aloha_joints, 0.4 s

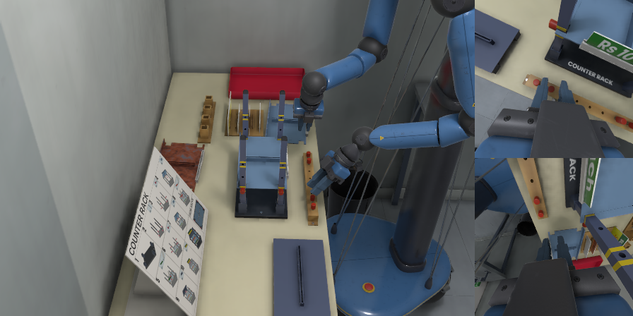R joints -40 -1 99 -15 -108 -47, 350 -63 164, 1 -31 -95, 99 -12 5, 16. L joints -25 -28 99 -32 -40 51, 357 170 90, 64 8 -76, 12 -99 0, 25. Torso joints 832. Base. Camera 717 1419 1246, -7 -77 -63, -100 10 0
[-0.432, -0.496, 1.735, -0.556, -0.694, 0.892, 0.26, -0.694, -0.021, 1.720, -0.263, -1.890, -0.812, 0.17, 0.832, 0.000, 0.000, 0.000]

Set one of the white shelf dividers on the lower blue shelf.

[-0.431, -0.495, 1.735, -0.556, -0.694, 0.891, 0.26, -0.468, -0.138, 1.753, -0.333, -1.760, -1.024, 0.17, 0.832, 0.000, 0.000, 0.000]
